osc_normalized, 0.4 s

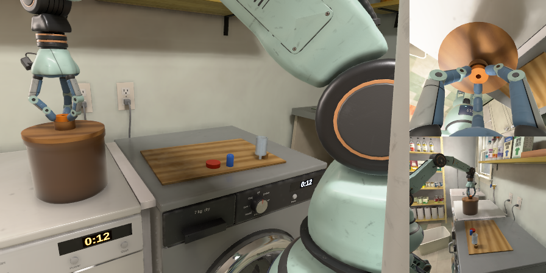R 587 79 194, 1 -1 -100, -22 -98 1, 30, tips 0 -21 144, 20 12 145, -20 12 145. Base. Camera -49 359 328, 58 -77 -28, -79 -61 2

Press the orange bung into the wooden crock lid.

[-0.003, -0.003, 0.034, 0.000, 0.000, 0.000, 0.70, 0.000, -0.184, 0.097, 0.223, 0.127, 0.157, -0.225, 0.129, 0.161, 0.000, 0.000, 0.000]
